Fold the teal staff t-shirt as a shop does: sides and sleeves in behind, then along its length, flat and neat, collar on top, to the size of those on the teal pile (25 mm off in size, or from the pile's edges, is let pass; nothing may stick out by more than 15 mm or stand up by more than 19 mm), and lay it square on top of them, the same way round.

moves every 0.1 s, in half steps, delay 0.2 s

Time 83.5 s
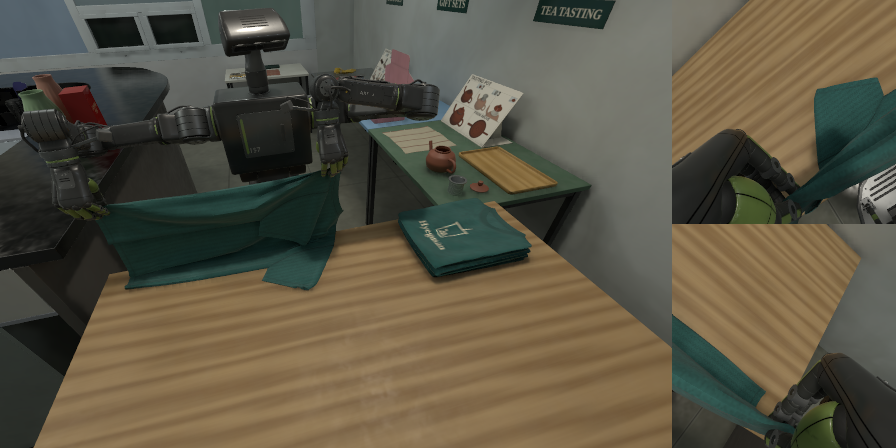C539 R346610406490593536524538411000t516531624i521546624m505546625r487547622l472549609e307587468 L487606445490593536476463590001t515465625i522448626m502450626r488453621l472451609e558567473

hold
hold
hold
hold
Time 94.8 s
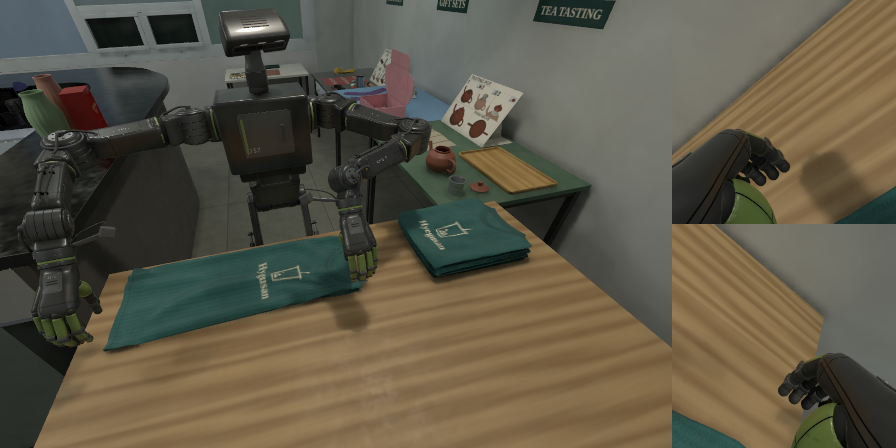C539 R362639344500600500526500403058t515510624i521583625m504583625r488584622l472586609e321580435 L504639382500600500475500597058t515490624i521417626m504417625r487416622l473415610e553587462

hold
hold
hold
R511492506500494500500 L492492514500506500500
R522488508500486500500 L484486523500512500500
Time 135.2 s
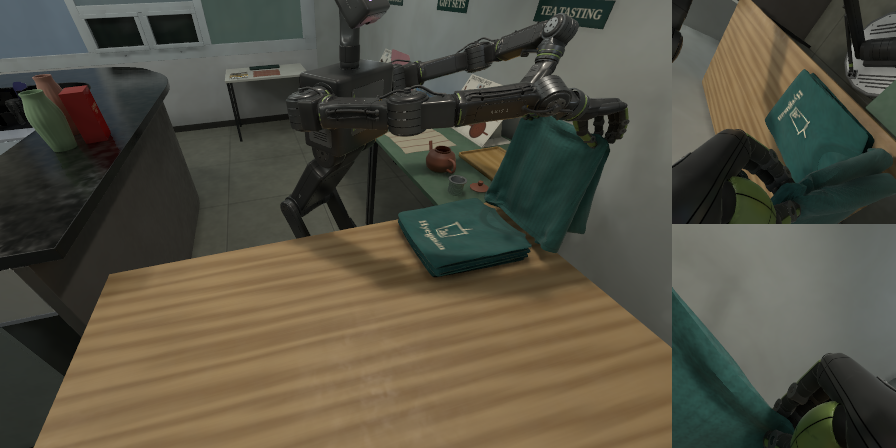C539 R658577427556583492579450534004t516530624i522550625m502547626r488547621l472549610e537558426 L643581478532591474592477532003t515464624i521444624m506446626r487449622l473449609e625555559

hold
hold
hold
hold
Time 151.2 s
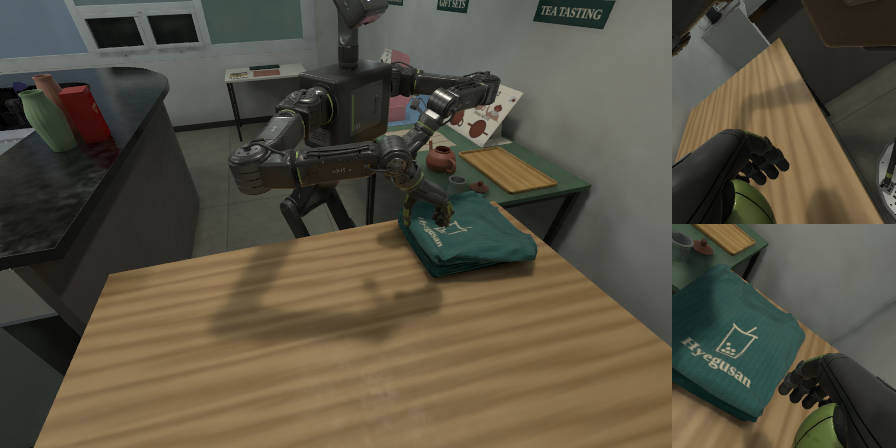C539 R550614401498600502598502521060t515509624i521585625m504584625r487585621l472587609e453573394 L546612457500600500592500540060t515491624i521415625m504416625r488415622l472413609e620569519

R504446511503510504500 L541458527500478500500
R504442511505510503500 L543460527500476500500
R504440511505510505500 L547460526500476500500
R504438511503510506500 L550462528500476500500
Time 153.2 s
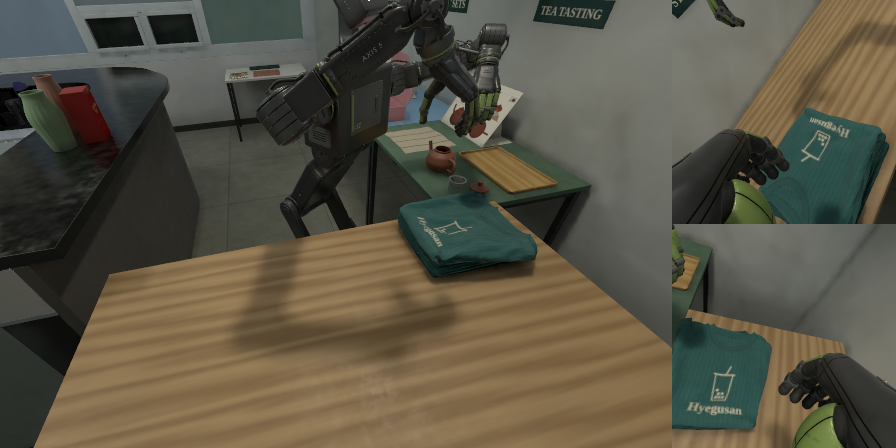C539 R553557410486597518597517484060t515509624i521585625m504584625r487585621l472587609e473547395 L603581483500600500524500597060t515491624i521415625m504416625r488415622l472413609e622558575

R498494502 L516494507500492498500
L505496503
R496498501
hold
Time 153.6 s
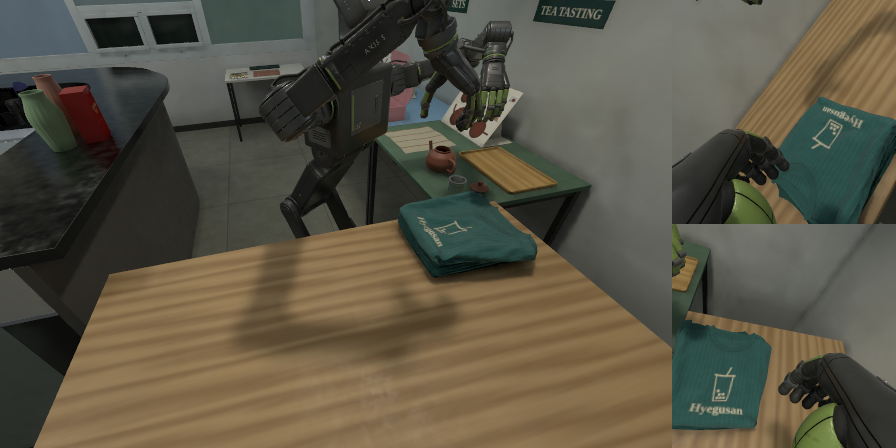C539 R554555410485597519597518483060t515509624i521585625m504584625r487585621l472587609e474546395 L608580484500600500518500598060t515491624i521415625m504416625r488415622l472413609e621559578

hold
hold
R496498501 L496498501
Re492496501 L494498499
R496500499
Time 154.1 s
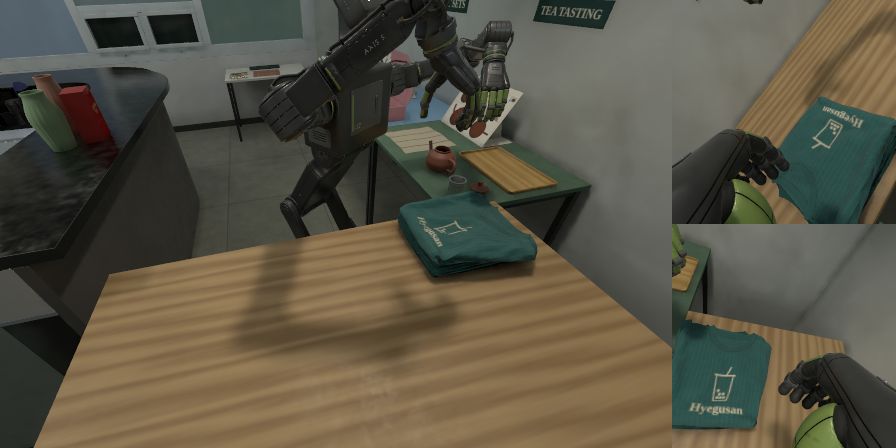C539 R553555410485597519597518483060t515509624i521585625m504584625r487585621l472587609e474546395 L607580484500600500518500598060t515491624i521415625m504416625r488415622l472413609e621559577

hold
R496498501
hold
R498500502 L498500500
R498512502e498512500 L498512500e500514498
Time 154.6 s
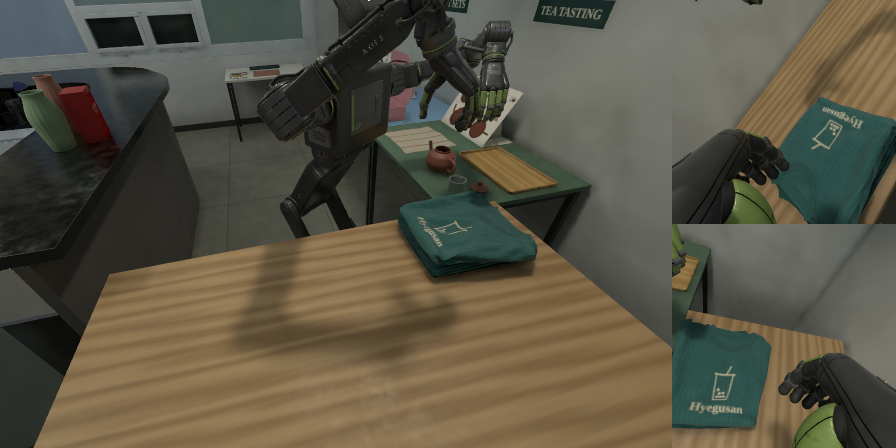C539 R553555410485597519597518483060t515509624i521585625m504584625r487585621l472587609e473545395 L607580484500600500518500598060t515491624i521415625m504416625r488415622l472413609e622559577

R498530500e498530500 L498530500e500532498
R496542501e500544500 L498542502e500544500
R498546502e500548498 L496546503e500546500
R498546502e498546498 L496546503e500544500
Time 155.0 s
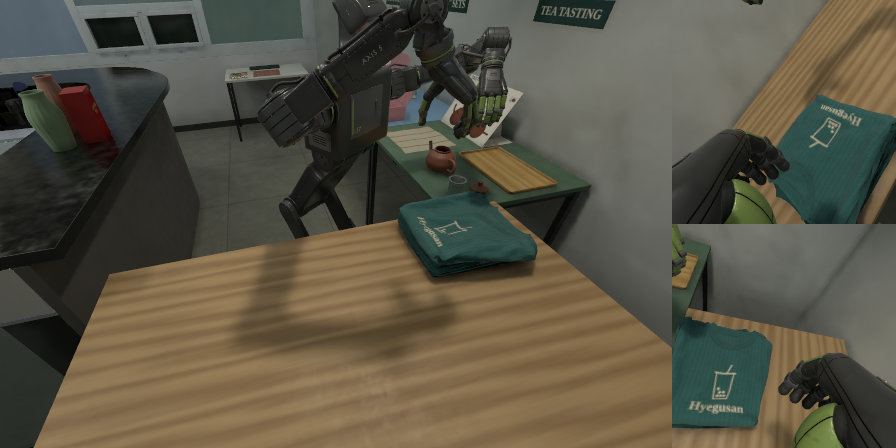C539 R553562410485597519597518483060t515509624i521585625m504584625r487585621l472587609e473551395 L607586484500600500518500598060t515491624i521415625m504416625r488415622l472413609e622564577

R498538500e500540500 L498538500e500540498
R498524500e504532501 L500524500e501532496
hold
hold
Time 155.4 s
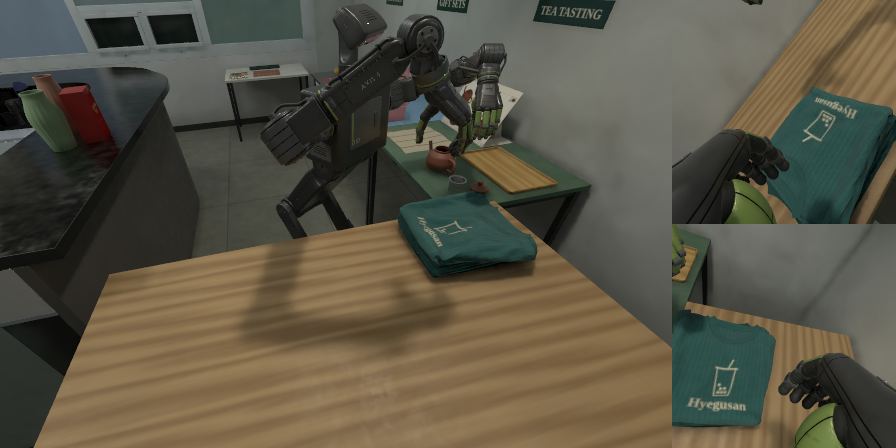C539 R553570410485597519597518483060t515509624i521585625m504584625r487585621l472587609e473560395 L607595484500600500518500598060t515491624i521415625m504416625r488415622l472413609e622573577

hold
hold
hold
R515506503498500498500 L498506498500504500500
R531514505496498499500 L499514496500510500500
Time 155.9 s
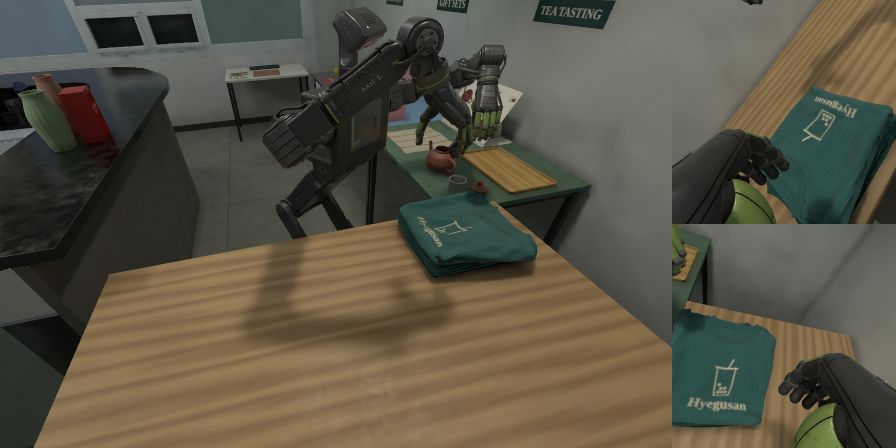C539 R553570410485597519597518483060t515509624i521585625m504584625r487585621l472587609e473560395 L607595484500600500518500598060t515491624i521415625m504416625r488415622l472413609e622573577

R542522507494496499500 L503518493500514500500
R548524506493496497500 L505520493500516500500
R550528507493498497500 L503522493500518500500
R552530507493498497500 L503524491500518500500
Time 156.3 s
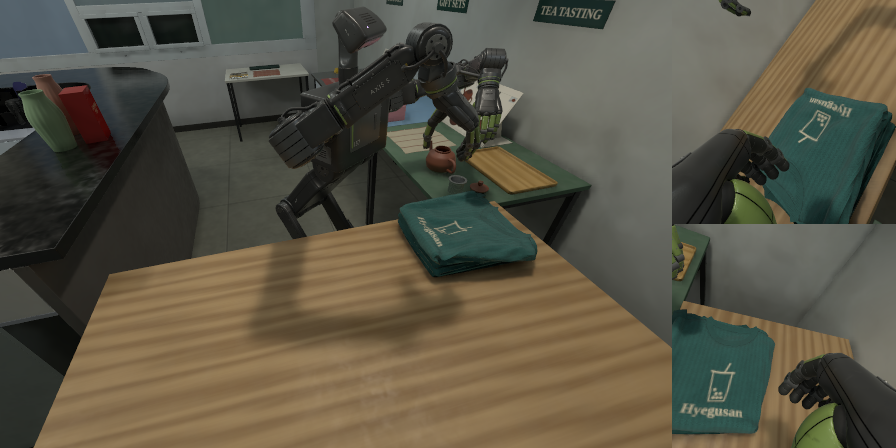C539 R560574411486598515597517484060t515509624i521585625m504584625r487585621l472587609e480561396 L608598483500600500526500597060t515491624i521415625m504416625r488415622l472413609e622575576

R554534509493496495500 L503526491500518500500
R556538508493496495500 L503528491500520500500
R558542508493496497500 L502530489500520500500
R560544507493496497500 L502532489500520500500
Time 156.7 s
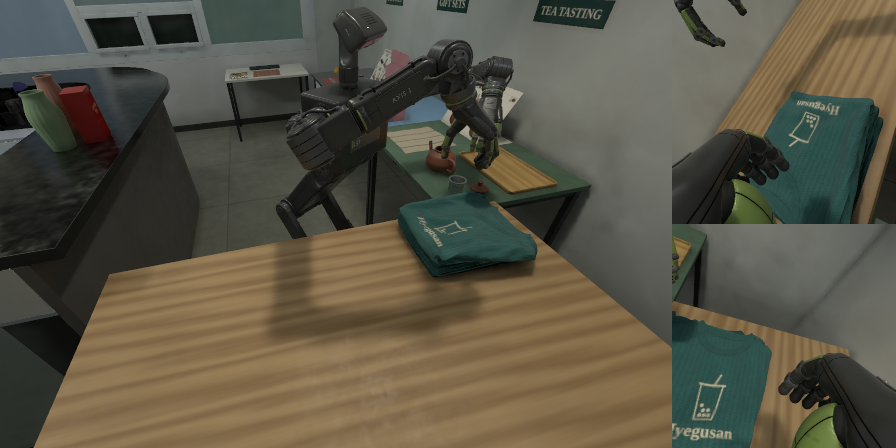C539 R573581412488599510598513486060t515509624i521585625m504584625r487585621l472587609e488563396 L609604481500600500539500592060t515491624i521415625m504416625r488415622l472413609e623578573

R560548507493496495500e540512509 L502534489500520500500
R558550508493496495500 L502534489500520500500
R556550508495496495500 L502534489500520500500e505510481
R556554508495496495500 L500536490500520500500
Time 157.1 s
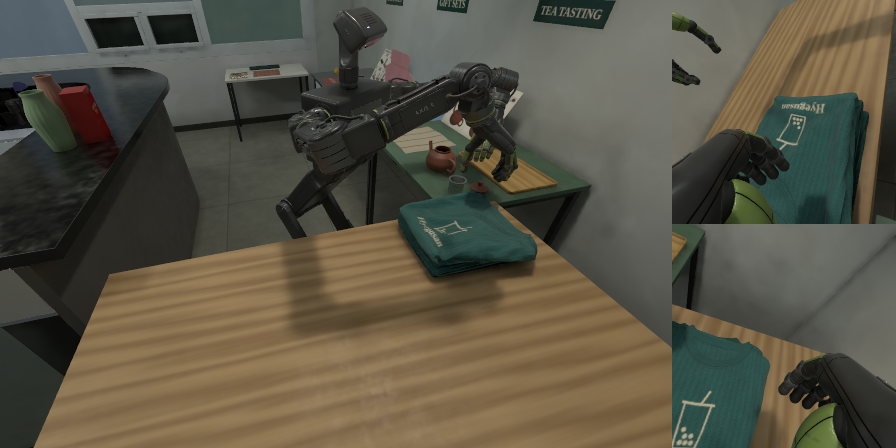C539 R587592413490599505599511489060t515509624i521585625m504584625r487585621l472587609e498566398 L610612478500600500553500585060t515491624i521415625m504416625r488415622l472413609e625582569

R554558507495496495500 L500536490500518500500
R552558507497496494500 L500538490500518500500
R550556505499496494500 L500536490500518498500
R548558506499496494500 L500536490500516498500
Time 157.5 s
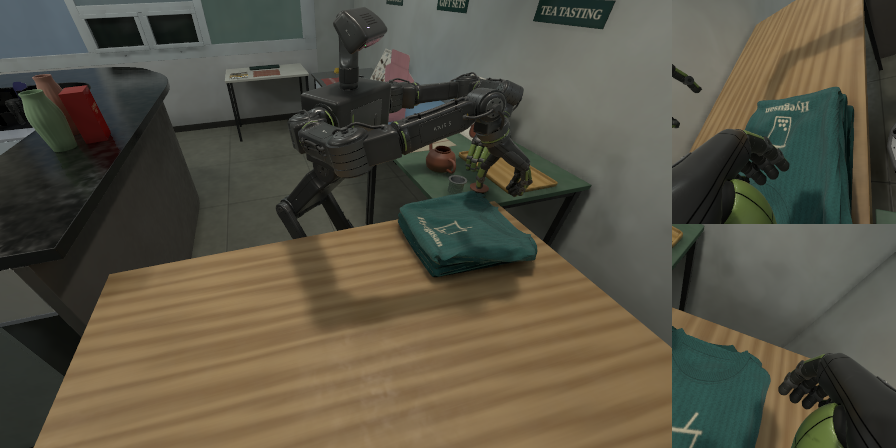C539 R600605415493600501599507492060t515509624i521585625m504584625r487585621l472587609e507572401 L611620476499600500565500576060t515491624i521415625m504416625r488415622l472413609e626585565

R546558506499496496500 L500536490500514500500
R541560505499496496500 L501536492500514500500
R538560505499496496500 L499536492500514500500
R536558506499498496500e532528519 L499534492500514500500
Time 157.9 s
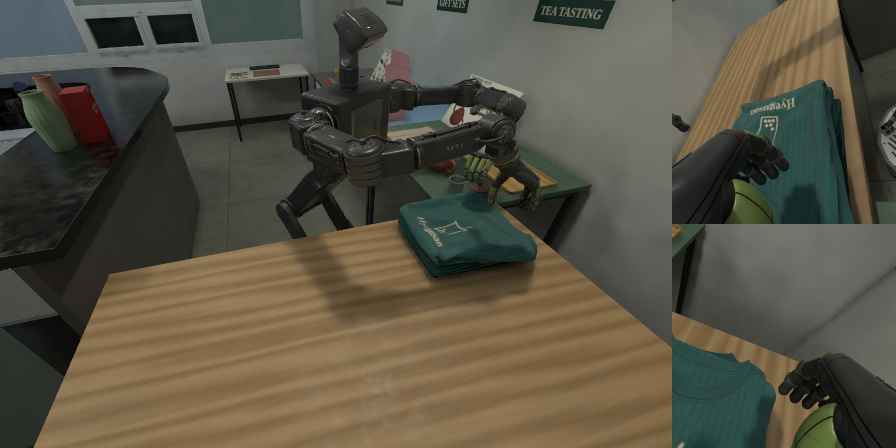C539 R611618416496600501600504495060t515509624i521585625m504584625r487585621l472587609e515580404 L611629474500600500574500567060t515491624i521415625m504416625r488415622l472413609e626589561

R533556504499498496500e528528517 L499530492500512500500
R529556503499498496500e522532518 L499528494500510498500
R523554504499498496500e519532517 L499528494500508498500
R521546504499498496500 L499524494500508500500
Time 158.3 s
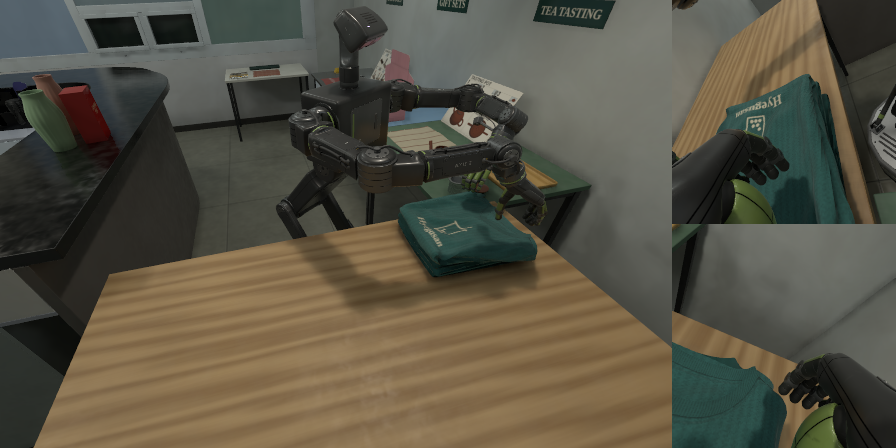C539 R620631417498600500600502497060t515509624i521585625m504584625r487585621l472587609e521586408 L612637472500600501580500560060t515491624i521415625m504416625r488415622l472413609e626592557

R519542503 L497522496500508500500
R514536501500498498500 L497520496500506500500
R507520503
hold
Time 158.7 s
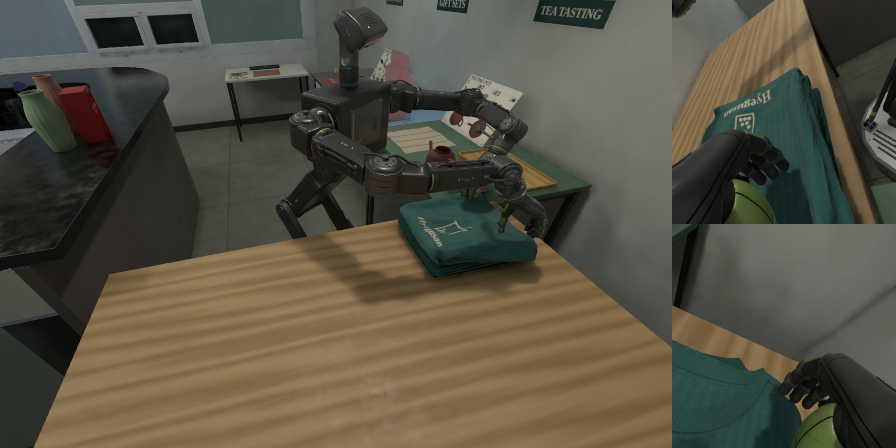C539 R625642418499600500600501499060t515509624i521585625m504584625r487585621l472587609e525592412 L612643471500600500584500555060t515491624i521415625m504416625r488415622l472413609e626595555

hold
L498498500
hold
hold
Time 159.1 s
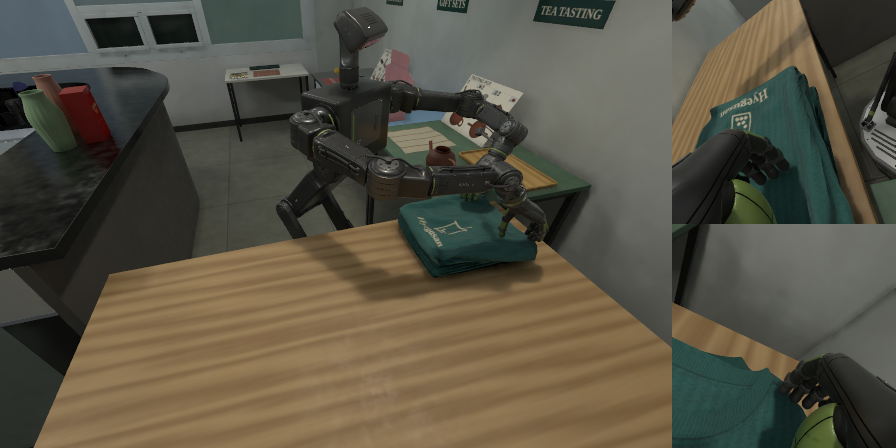C539 R626644418500600500600500499060t515509624i521585625m504584625r487585621l472587609e526593412 L612644471500600500584500554060t515491624i521415625m504416625r488415622l472413609e626595555

hold
L498498498
hold
hold
hold
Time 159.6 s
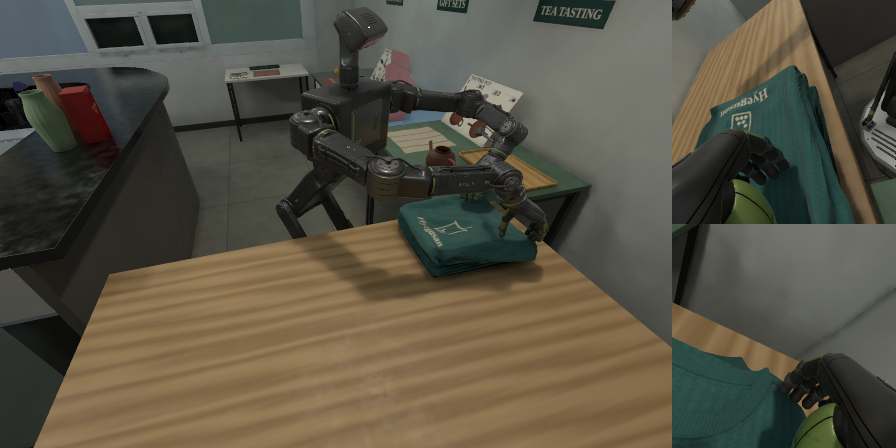C539 R626644418500600500600500499060t515509624i521585625m504584625r487585621l472587609e526593412 L612644470500600500584500554060t515491624i521415625m504416625r488415622l472413609e626595555

R496502499 L498502500
R496508499 L498508500
R498516500 L496514501
R498520500 L496518501e500500500
R496522501 L498522500
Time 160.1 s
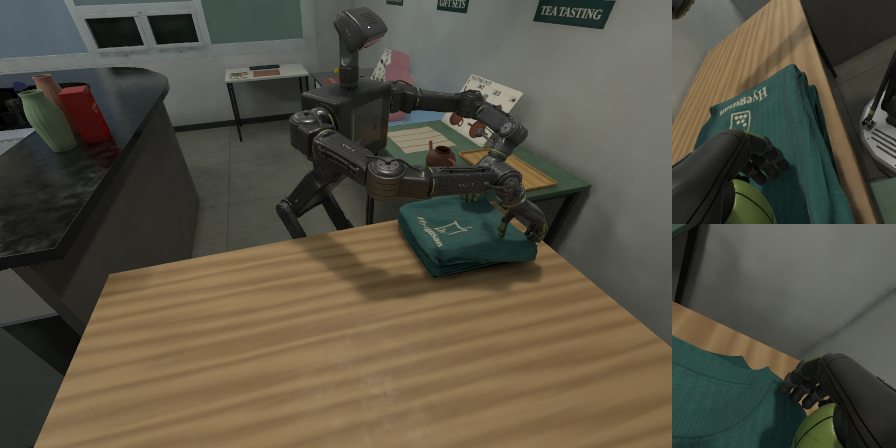C539 R626645418500600500600500499060t515509624i521585625m504584625r487585621l472587609e526594412 L612645470500600500584500554060t515491624i521415625m504416625r488415622l472413609e626596555

R496520501 L498520498
R498516500 L496516499
R498510500 L498510500
hold
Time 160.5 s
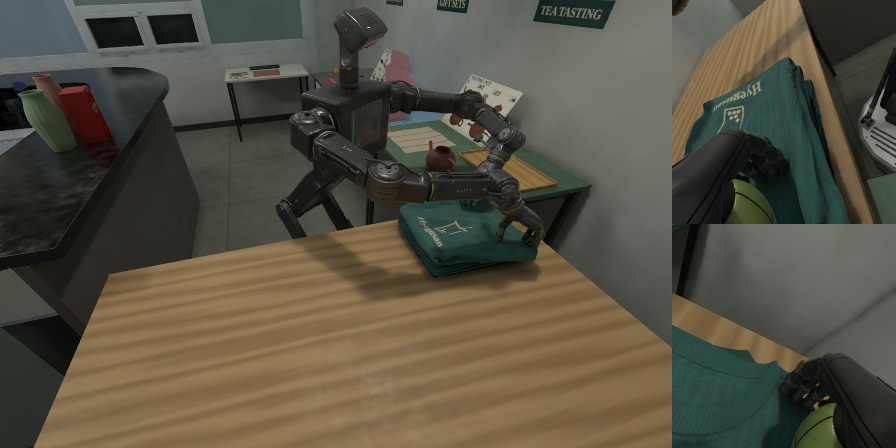C539 R626650418500600500600500499060t515509624i521585625m504584625r487585621l472587609e526596413 L612650470500600500584500554060t515491624i521416625m504416625r488415622l472413609e626597554

R496506499
Lm500499500
hold
L498502500
R496510499t500501500i500499500 L498504500
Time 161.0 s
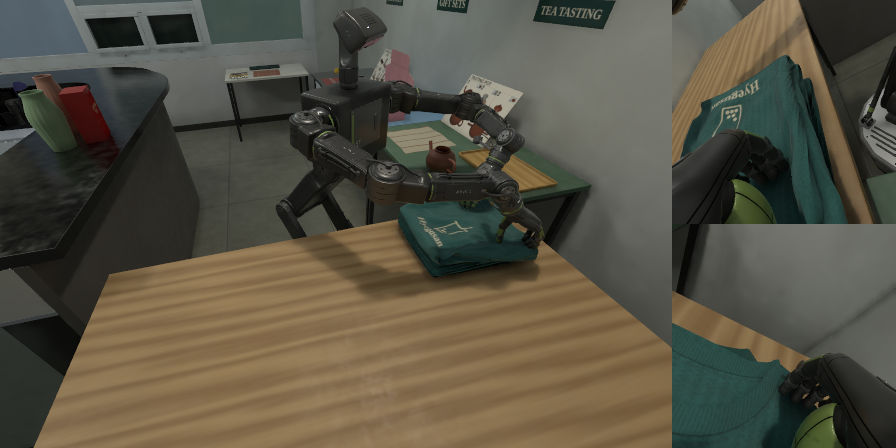C539 R626651418500600500600500499061t515509624i521584625m504584625r487585621l472587609e526596413 L612651471500600500584500554060t515491624i521416625m504416625r488415622l472413609e626597554

R496512499 L498506500
Rt500502501 L498506500
Rm501501501
Ri499500500
hold
Li500500501
R496512499t500501500i500499500m500499500r500497500l500496500 Lt500498501i500502501m500500501r500501500l500501500
R496510499t501510499i500494500m500497499r500494500l500494500 Lt500494500i500505500m500505500r500505500l500505500
